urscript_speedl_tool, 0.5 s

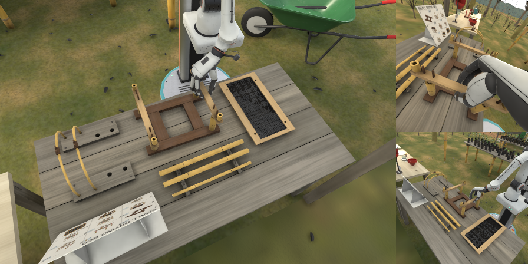R 96 1002 787, 12 95 -30, -93 0 -37, 24, tips 21 42 176, 33 88 178, 9 88 178, -14 61 79, -31 60 72. Base. Camera 1189, 5 87 49, 100 -6 0

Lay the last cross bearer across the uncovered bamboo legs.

speedl(in_tool([-0.007, 0.001, 0.023, 0.00, 0.00, 0.00]), a=5)
rq_move(237)
set_thumb([0.000, 0.000, 0.000])
set_index([0.000, 0.000, 0.000])
set_middle([0.000, 0.000, 0.000])
set_ring([0.000, 0.000, 0.000])
set_little([0.000, 0.000, 0.000])
set_base([0.000, 0.000, 0.000])
